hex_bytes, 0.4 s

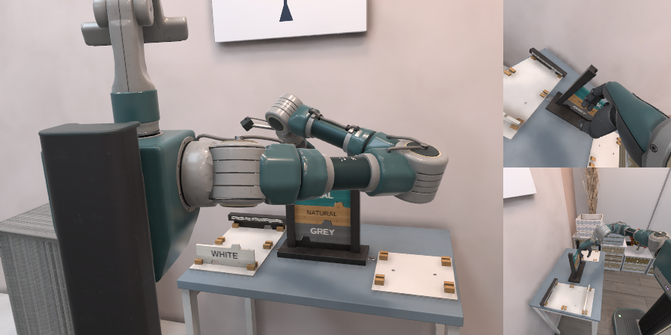R 90 325 1129, 1 100 3, 32 -3 95, 24, tips 15 27 124, 23 67 125, 6 67 125, -10 41 66, -21 39 59. Base. Camera 1371, -1 24 97, 100 6 0

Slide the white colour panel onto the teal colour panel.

BCA709A1B81D80C833BCA8008008008008008008008008008007F4803800800800800800800
